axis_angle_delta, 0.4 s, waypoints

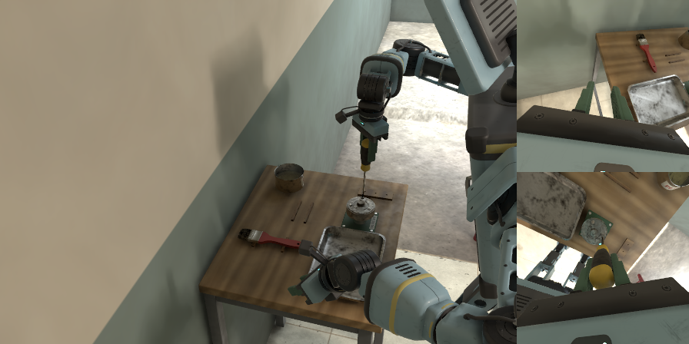R 371 -118 228, 1 0 -100, 66 -75 1, 29. L 438 367 179, 64 -30 -71, -42 -91 1, 31. Base. Camera 209 1133 1053, 30 -76 -57, -94 -33 -7

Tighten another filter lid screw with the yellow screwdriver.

right position: 0.0 0.6 -0.1; rotation: 0.01 0.01 -1.00 54.7; gripper: 0.1
left position: 0.0 0.0 0.0
base: 0.0 0.0 0.0
